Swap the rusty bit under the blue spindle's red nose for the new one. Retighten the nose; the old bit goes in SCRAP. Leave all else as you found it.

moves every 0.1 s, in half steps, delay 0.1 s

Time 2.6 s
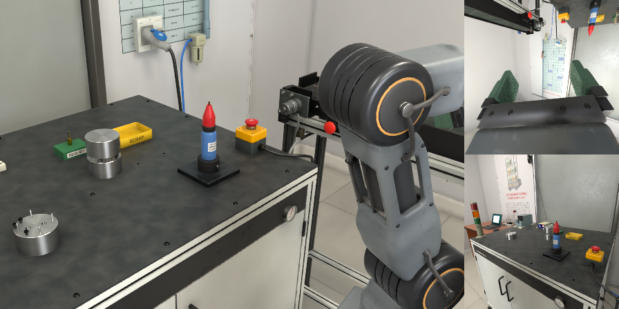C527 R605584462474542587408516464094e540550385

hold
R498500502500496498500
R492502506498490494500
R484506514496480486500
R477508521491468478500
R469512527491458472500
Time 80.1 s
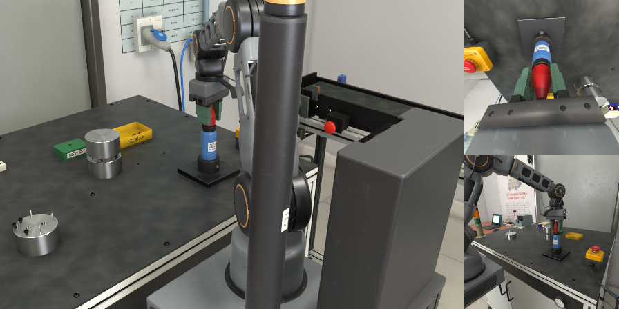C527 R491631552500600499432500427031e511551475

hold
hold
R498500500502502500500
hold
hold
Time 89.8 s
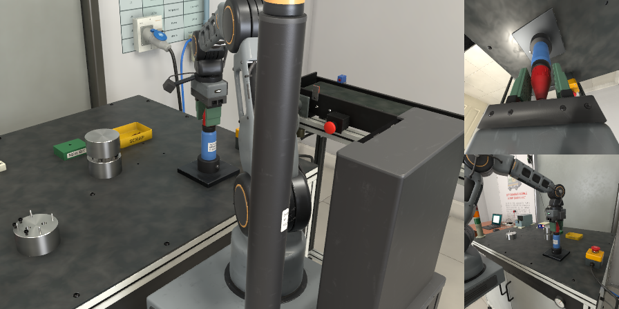C527 R490631552500600499441500581039e511551475

R500500500502380498500
R500498500500388498461
R500500500500430500500
R500500500500474500500
hold
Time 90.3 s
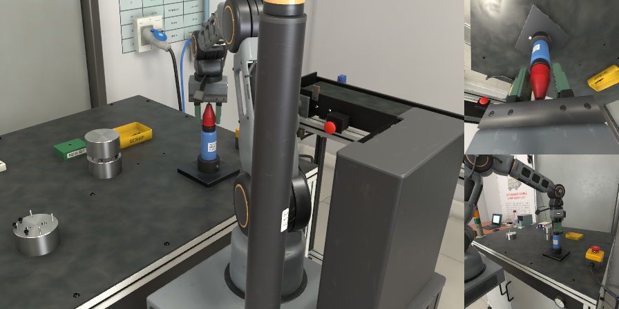C527 R490631552500600500400500497039e511551475

hold
hold
hold
hold
R496500501500550502500
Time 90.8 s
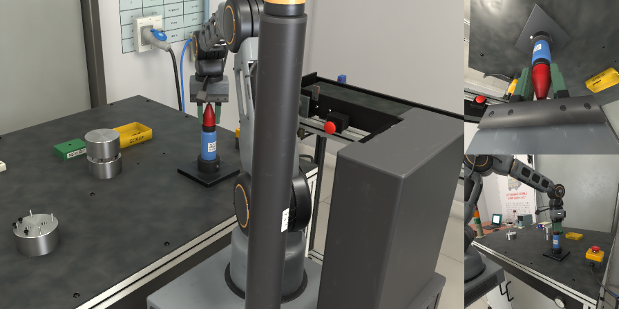C527 R491631552500600500400500495031e511551475

R496500501500600502500
R496500501500620502500
R496500501501622504500
R496500501501620504500
R496500501501620504500
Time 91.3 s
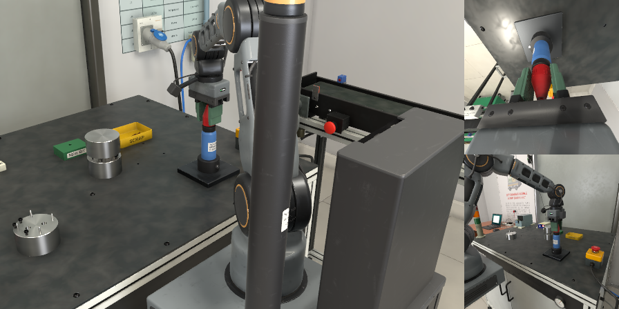C527 R491631552501600499436501577031e511551475

R496500501503622504500
R496500501503622504500
R496500501503620504500
R496500501503622504500
R496500501503622504500
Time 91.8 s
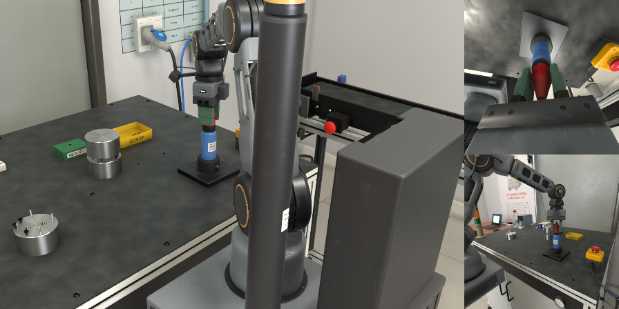C527 R491631552500600499540501592031e511551475

R496500501502622502500
R496500501502622502500
R496500501502620502500
R496500501502620502500
R496500501502622502500
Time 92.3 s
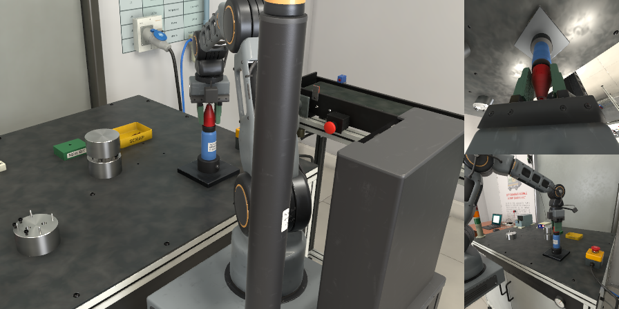C527 R491631552500600500600500503031e511551475

R496500501501622504500
R496500501501622504500
R496500501503622504500
R496500501503622504500
R496500501503622504500
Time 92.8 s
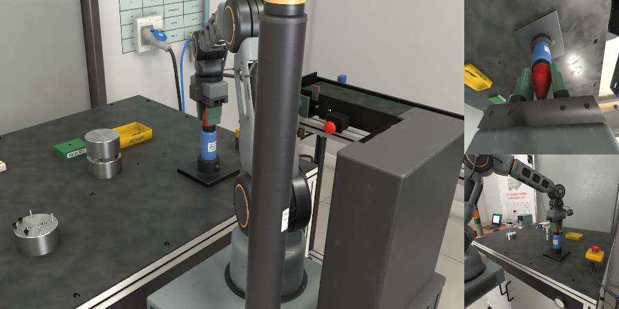C527 R491631552501600499547499411031e511551475

R496500501503622504500
R496500501503622504500
R496500501503620504500
R496500501502620502500
R496500501502614502510
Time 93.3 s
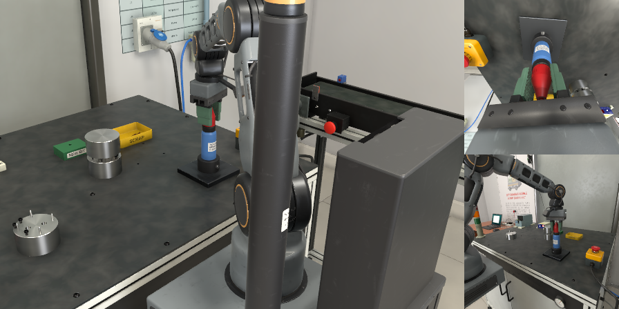C527 R491631552500600499440499420031e511551475

R496500501502572502508
R496500501502526500500
hold
hold
hold
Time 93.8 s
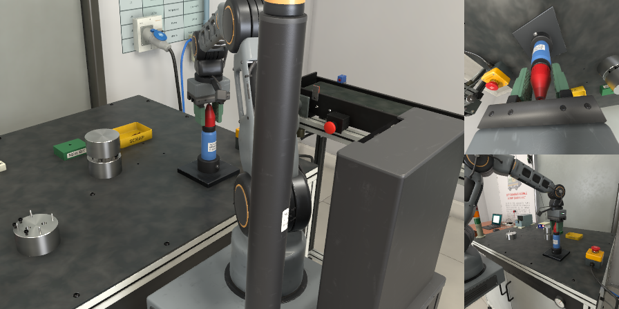C527 R490631552500600499412500452039e511551475

hold
hold
R500500500500456500500
R500500500500412500500
R500500500500394498500
R500500500500394498500
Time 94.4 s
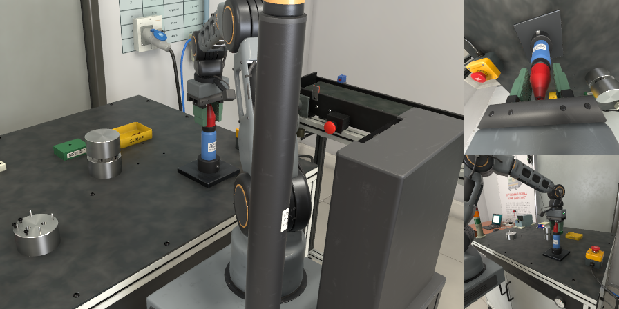C527 R490631552500600500432500427039e511551475

R500500500500392498500
R500500500500392500500
R500500500500392500500
R500500500500392498500
R500500500500394498500
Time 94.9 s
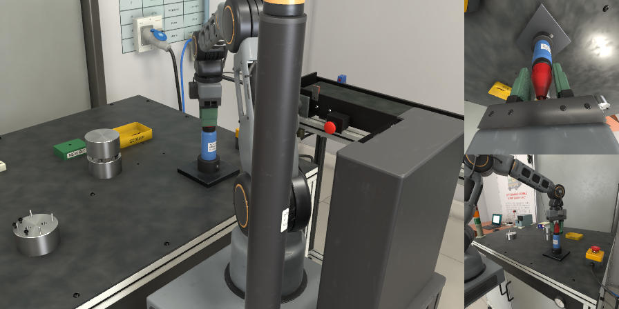C527 R490631552500600500525500403039e511551475

R500500500500394498500
R502500500500394498500
R500500500500402498461
R500500500500438500500
R500500500500476500500
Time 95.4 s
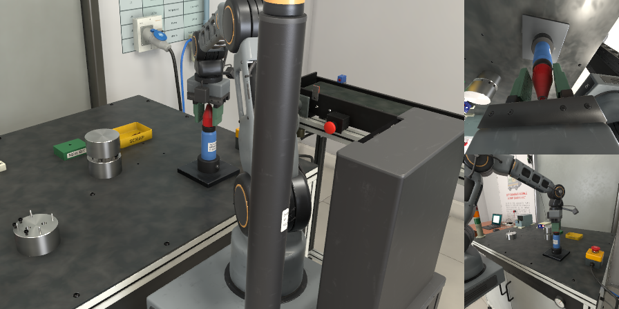C527 R490631552500600500594500467039e511551475

hold
hold
hold
hold
hold
R496500501500548502500
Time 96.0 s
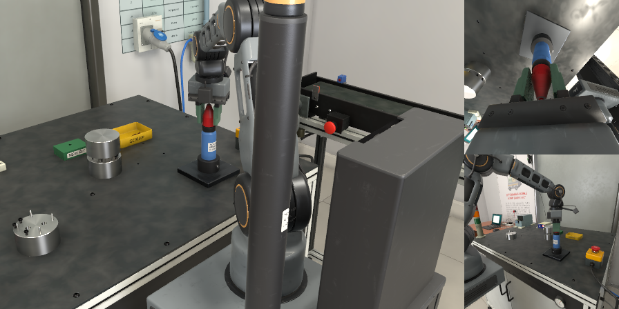C527 R491631552500600500597500477031e511551475

R496500501500594502500
R496500501500610502500
R496500501500612502500
R496500501501614504500
R496500501503610504500
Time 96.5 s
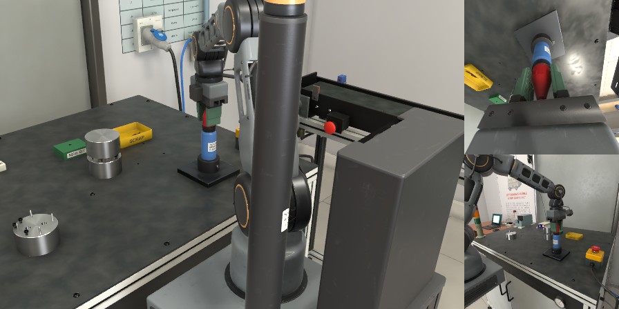C527 R491631552501600500547499412031e511551475

R496500501503594504500
R496500501503576504500
R496500501502562502500
R496500501502552502500
R496500501502544502500
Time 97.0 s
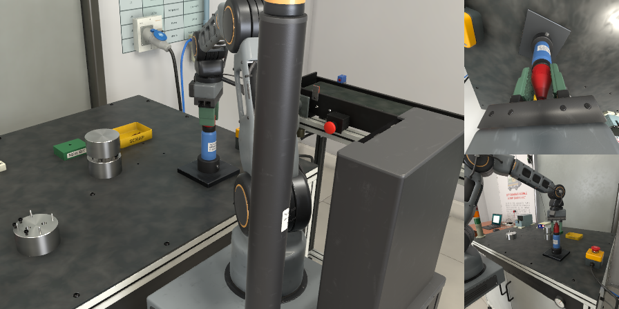C527 R491631552501600499475499403031e511551475

R496500501502540502500
R496500501502538502500
R496500501502534502500
R496500501502528502500
R498500500502522500500
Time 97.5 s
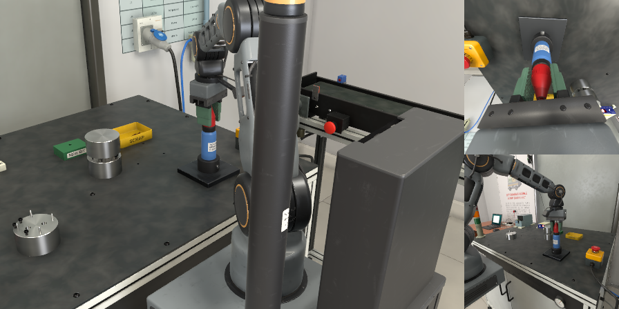C527 R490631552500600499446499416031e511551475

R498500500502514500500
hold
hold
R498500498500506500511
hold
hold
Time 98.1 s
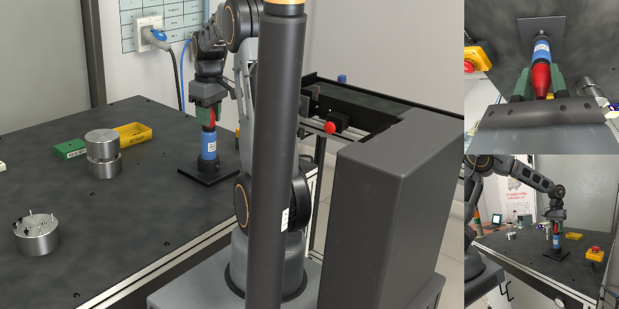C527 R490631552500600499441500420031e511551475

hold
R500496500
R502484500
R500468500
R500440500502500500500
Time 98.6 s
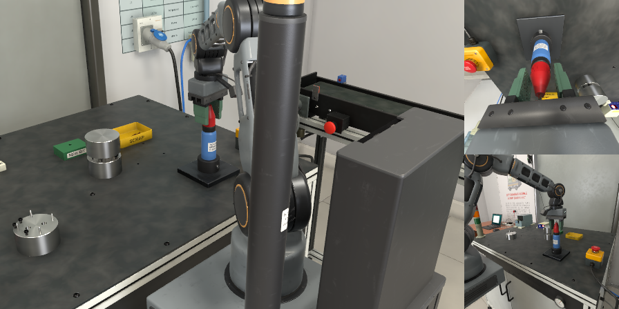C527 R490629552500600500439500421042e511551475

R500416500504496501528
R501408496519478504500
R503416492535460505500
R507434477543452504500
R511456464542454500500
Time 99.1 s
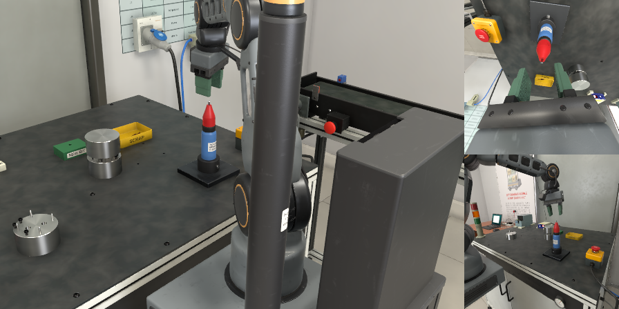C527 R490608551495598518456514411048e515546463

R511476462532466498500
R510492468518480498500
R506500483508492499500
hold
hold
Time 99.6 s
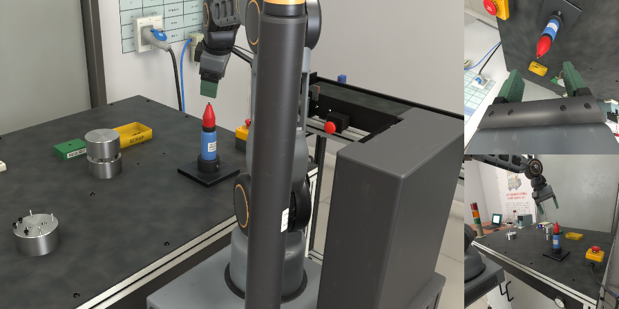C527 R493603543490593537477534409070e520543444

hold
hold
hold
hold
hold
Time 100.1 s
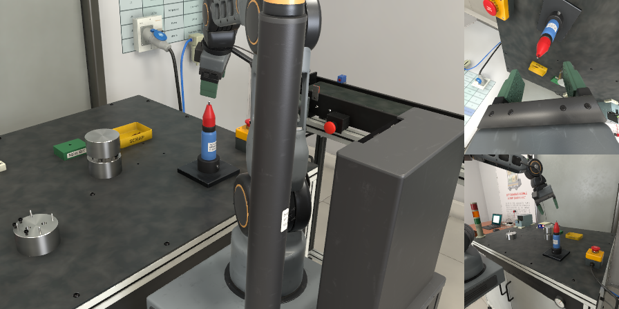C527 R493603543491593536476533409070e520543444

hold
hold
hold
hold
hold
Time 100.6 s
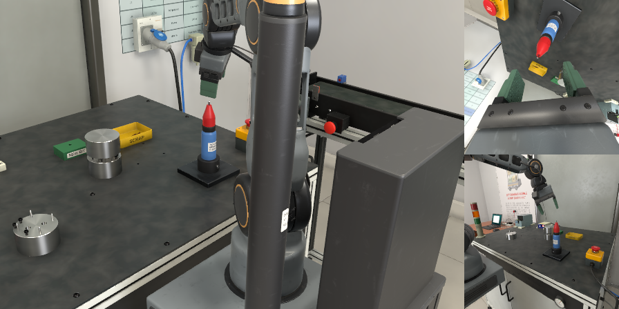C527 R493603543491593536476533409070e520543444

done
